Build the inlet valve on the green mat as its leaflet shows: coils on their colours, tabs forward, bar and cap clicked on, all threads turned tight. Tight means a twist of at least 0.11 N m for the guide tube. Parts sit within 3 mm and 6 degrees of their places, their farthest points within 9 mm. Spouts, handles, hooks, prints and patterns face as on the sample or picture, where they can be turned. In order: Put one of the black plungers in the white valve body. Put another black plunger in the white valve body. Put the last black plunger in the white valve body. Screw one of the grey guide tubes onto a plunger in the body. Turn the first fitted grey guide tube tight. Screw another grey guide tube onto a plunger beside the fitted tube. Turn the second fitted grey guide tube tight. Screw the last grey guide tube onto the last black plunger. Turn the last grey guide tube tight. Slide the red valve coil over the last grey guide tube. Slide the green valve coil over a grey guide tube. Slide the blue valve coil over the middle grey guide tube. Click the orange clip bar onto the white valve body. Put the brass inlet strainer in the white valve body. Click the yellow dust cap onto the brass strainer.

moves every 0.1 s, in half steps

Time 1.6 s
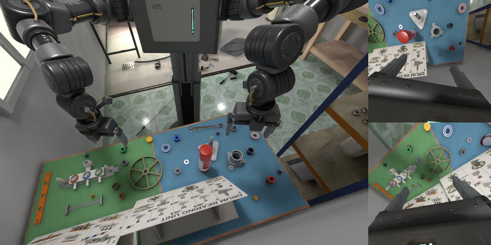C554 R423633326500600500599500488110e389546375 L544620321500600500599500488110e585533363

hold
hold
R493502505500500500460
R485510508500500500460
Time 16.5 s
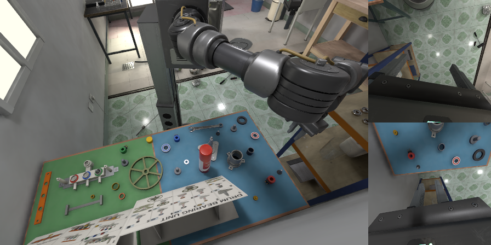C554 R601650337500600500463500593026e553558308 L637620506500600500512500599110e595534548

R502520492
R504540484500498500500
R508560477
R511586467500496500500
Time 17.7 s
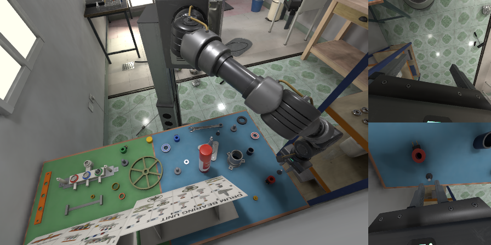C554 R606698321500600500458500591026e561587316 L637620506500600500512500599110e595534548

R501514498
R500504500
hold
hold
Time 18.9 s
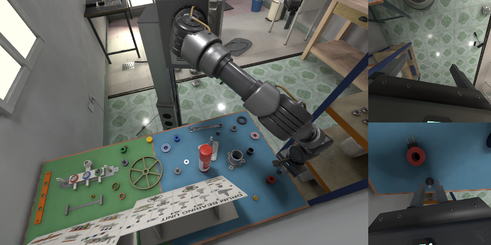C554 R606708321500600500458500591026e562594319 L637620506500600500512500599110e595534548

hold
R500502500
hold
hold
hold
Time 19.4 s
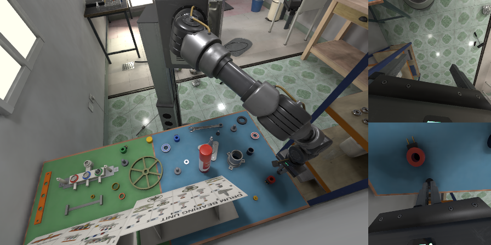C554 R606708320500600500458500591007e562594319 L637620506500600500512500599110e595534548

hold
R500492500
R496480498
R486462497500498500500
R468446492e475450462
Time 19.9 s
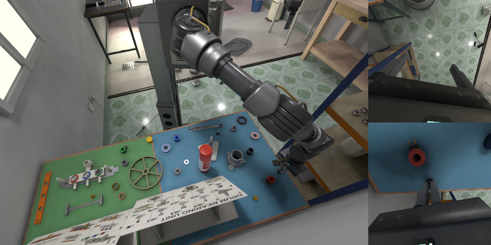C554 R605704320500600500458500591007e560591316 L637620506500600500512500599110e595534548

R446432487500494500500
R422424481501494503500e425446432
R406422477501492503500e398456427
R397420472500492500500e391454432
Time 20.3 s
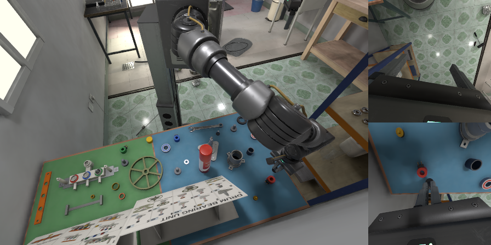C554 R591689317500600500454500589007e545580303 L637620506500600500512500599110e595534548

R393422472500490500500
R389424474502490501500
R389428474501490503500
R392430474499490502500
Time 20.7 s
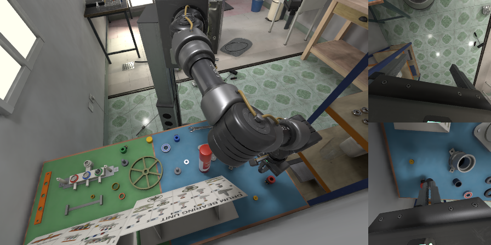C554 R568673311501600500448500585007e520572292 L637620506500600500512500599110e595534548

R401438474499492502500
R414448479502494501500
R434464483501494503500
R455476487
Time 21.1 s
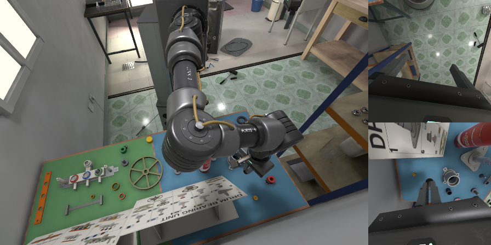C554 R550662307501600500443500582007e497571290 L637620506500600500512500599110e595534548

R477486492499498502500
R490492497
hold
hold
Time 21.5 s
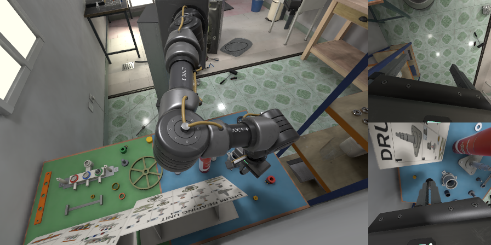C554 R547660306500600500442500582007e493571290 L637620506500600500512500599110e595534548

hold
B498500496
B490500485
R497500501 B480501468
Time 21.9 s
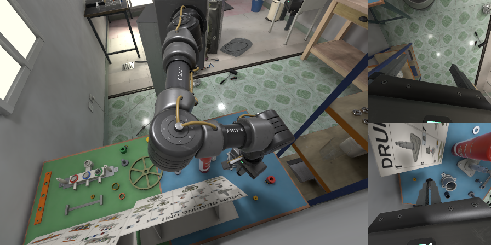C554 R542661305499600500445500583007e489571290 L637621503499600500515500599110e595533546

R489500499 L493496496 B471501452
B464502441
B458502433
R493498501 L494496499 B456503430
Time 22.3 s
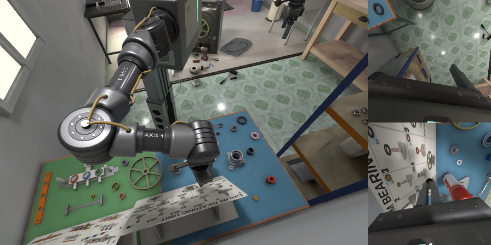C554 R497661300500600500461500592007e448571295 L627620477500600501532499595110e595534530

B456503432
B461502438
B467502450
B475501461
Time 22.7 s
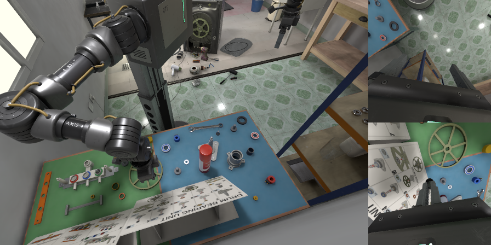C554 R454660305500600500478500597007e402571309 L613619457500600500548499587110e591533512

L506504501 B485501477
R508500498
R513500498 L511504501
L511506501
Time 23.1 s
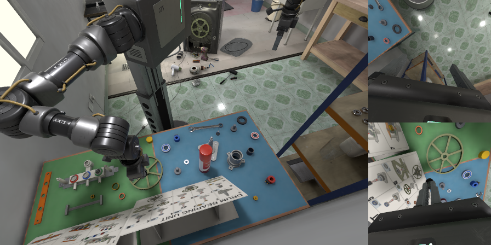C554 R450660306500600500480500598007e394571313 L612620454500600501550499586110e590533509

hold
R495500502
hold
hold
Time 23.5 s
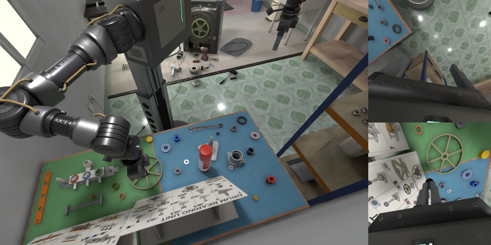C554 R449661306500600500480500598007e394571313 L611619454500600500551500586110e590534509

hold
hold
hold
R492502502
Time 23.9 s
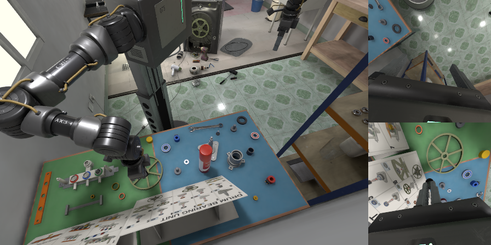C554 R450661306500600500480500598007e394571313 L612620454500600500551500586110e590534509

R480504503
R462508507
R445514509
R423522513500498500500
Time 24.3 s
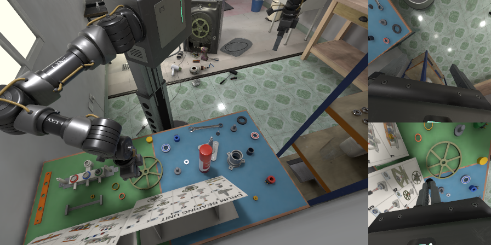C554 R441663308500600500480500598007e387572317 L612620454500600500551500586110e590534509

R406526515
R390530518500498500500
R383532519
R379536521500498500500
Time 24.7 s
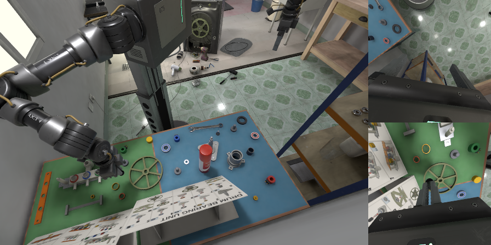C554 R418670311500600500478500598007e370574330 L612620454500600500551500586110e590534509

R379538521
R380538520499498502500
R383538519e446502575
R383542519500496500500e449508577
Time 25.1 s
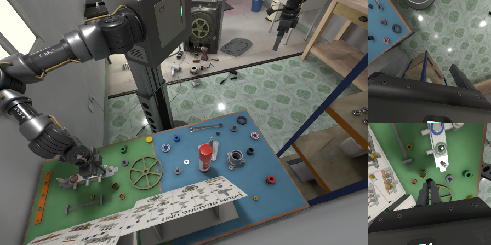C554 R393678315500600500477500597007e357573346 L612620454500600500551500586110e590534509

R383544519e458520575
R385546520e467522566
R392550519497498501500
R407548516
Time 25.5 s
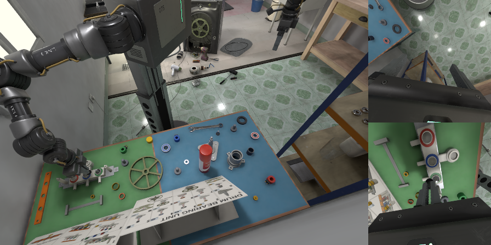C554 R370688320500600500475500597007e350577359 L612620454500600500551500586110e590533509

R425546512500498500500
R453540507
R475534505
R490522501
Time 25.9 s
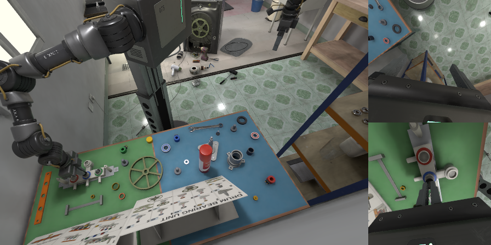C554 R361696321500600500474500597007e349581362 L612620454500600500551500586110e590534509

R497510501
R500502500
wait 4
R500500500
R500502500
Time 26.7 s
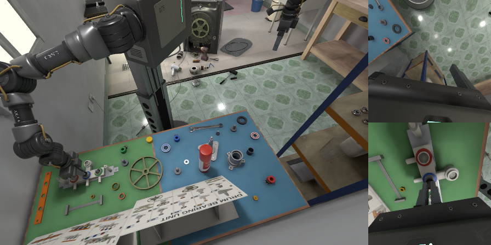C554 R361697321500600500474500597007e350582362 L612620454500600500551500586110e590533509

R500506500
R500510500
R500510500
R500512500
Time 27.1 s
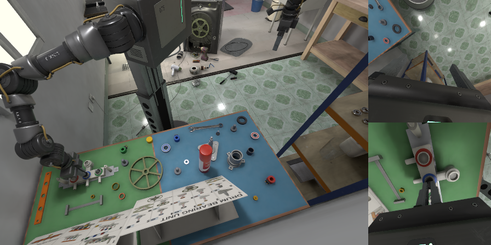C554 R361699321500600500474500597007e350584361 L612620454500600500551500586110e590533509

R500512500
R500512500
R500508500
hold
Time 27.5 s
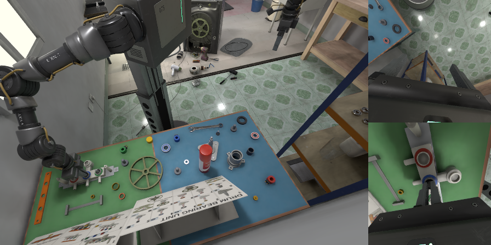C554 R361701321500600500474500597007e351585361 L612620454500600500551500586110e590533509

hold
hold
R500502500500500500510
R500502500500500500509
hold
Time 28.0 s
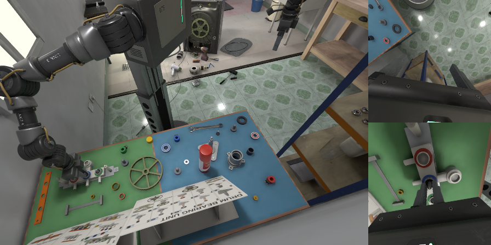C554 R361701321500600500474500597017e351586361 L612620454500600500551500586110e590534509

hold
R500498500
R500490500
R502482501
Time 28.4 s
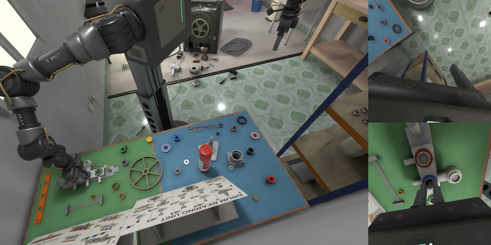C554 R361701321500600500474500597016e350585361 L612620454500600500551500586110e590534509

R509468505
R519458508500500500510e490474515
R545456517500498500500
R574460526
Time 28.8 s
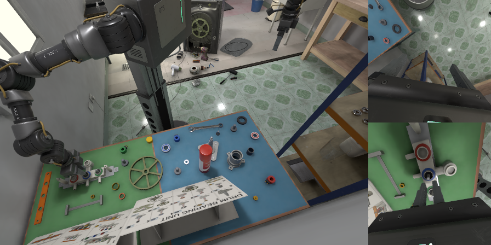C554 R365693322500600500474500597020e349580363 L612620454500600500551500586110e590534509

R598468532500496500500
R614476536
R621482540500496500500
R625486542e524516451
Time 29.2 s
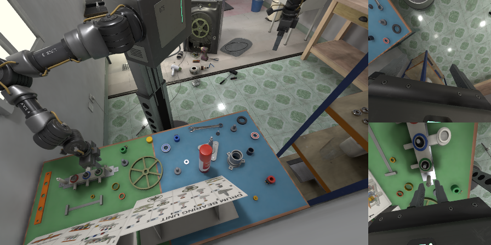C554 R388687330500600499472500596026e350579359 L612620454500600500551500586110e590534509

R625490542500496500500e538526434
R621494540501496498500e553526417
R598496532e555514418
R575498525503498499500e560500419
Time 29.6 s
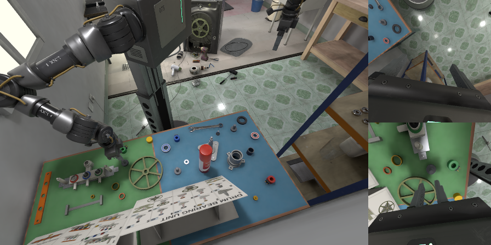C554 R411686338500600499469501595026e360583344 L612620454500600500551500586110e590534509

R560496519500498500500e579464399
R560498519500498500500e608450383
R576500527e644462375
R602500534501496498500e677492382
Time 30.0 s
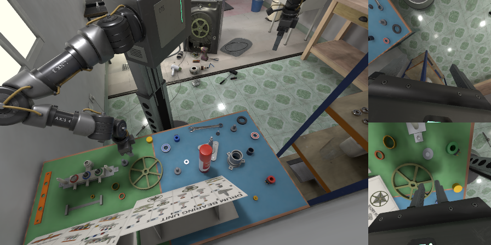C554 R425686342499600499469501595026e381575321 L612620454500600500551499586110e590534509

R620502542e693522404
R628502541500496500500e691548432
R628504549502496501500e683566460
R627504546e678562482
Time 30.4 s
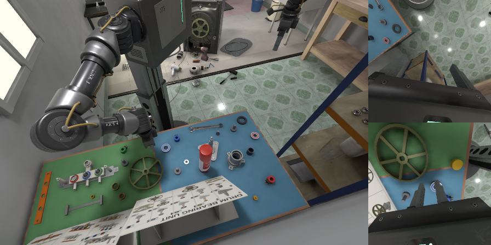C554 R450686351500600500465500594026e421584306 L612620454500600501551500586110e590534509

R624506544500498500500
R625506542500496500500
R625508542
R625508542500496500500
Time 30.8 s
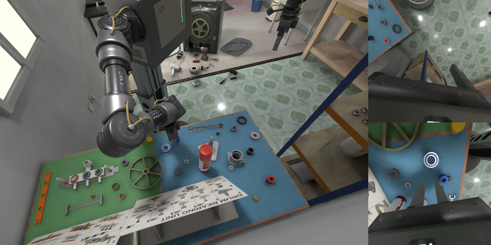C554 R477688360500600500463500593026e457591308 L612620454500600500551500586110e590534509

R622510543
R623512541501496498500e619502553
R621514540e607500555
R623514541500496500500e598506559
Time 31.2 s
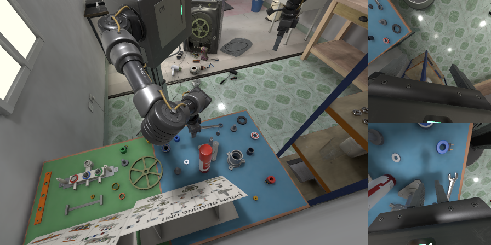C554 R502690368500600500461500592026e482592318 L612620454500600500551500586110e590534509

R622518543500496500500e588512563
R619520541
R610524536499498497500
R592524531499496497500
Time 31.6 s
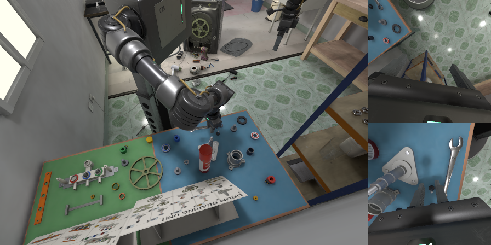C554 R527695377499600500459500591026e499595332 L612620454500600500551500586110e590534509

R566526522
R541526513
R520520506500500500500
R505512503
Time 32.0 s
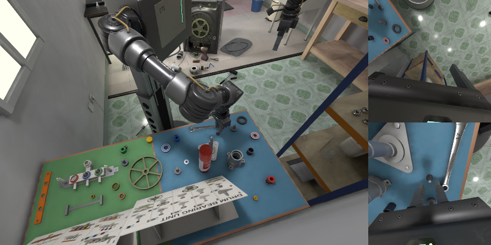C554 R537700380499600500458500591026e505599340 L612620454500600500551500586110e590534509

R500506500
hold
hold
hold
R500506500
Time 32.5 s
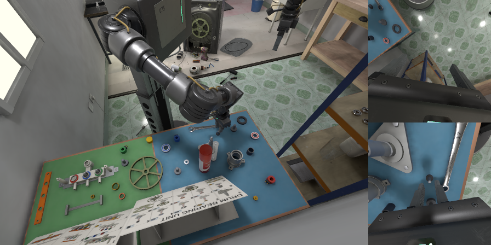C554 R537701381500600500458500591026e505599340 L612620454500600500551500586110e590534509

R501514498
R500526500
R498532499
R497530501
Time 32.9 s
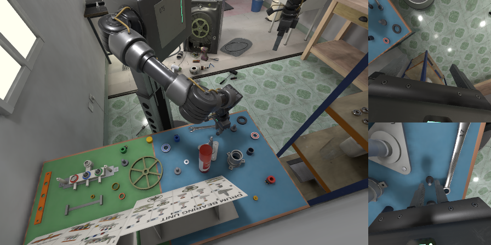C554 R537705380499600500458500591026e505602341 L612620454500600500551500586110e590534509

R500520500501500498474e500508504
R500512500
hold
hold
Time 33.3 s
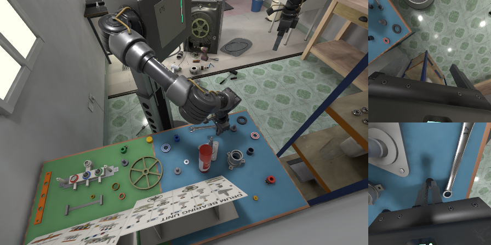C554 R537708380500600500458500591008e505604342 L612620454500600500551500586110e590534509

hold
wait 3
R498492499
R494484499
R476476498
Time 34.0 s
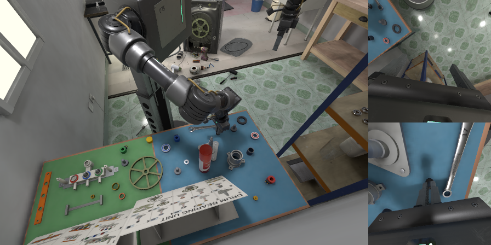C554 R537707380500600500458500591007e504603341 L612620454500600500551500586110e590534509

R452470497
R422468492
R402470488
R385474486e447488447
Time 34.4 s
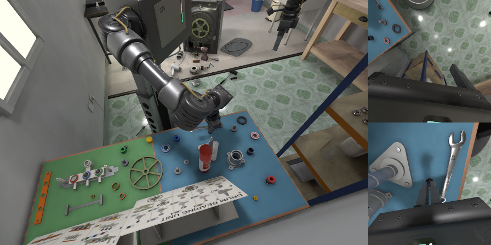C554 R522701379501600500458500591007e497600332 L612620454500600500551500586110e590534509

R375474483
R372476481499498502500
R373480479
R371482478499496502500
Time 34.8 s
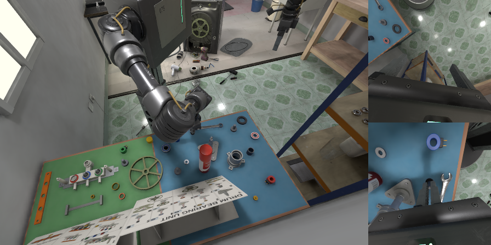C554 R496695375501600500457501590007e483599321 L612620454500600500551500586110e590534509

R372484477502494501500e413498455
R374484473502490501500e398498457
R375486471500490500500e380498456
R374486469500490500500
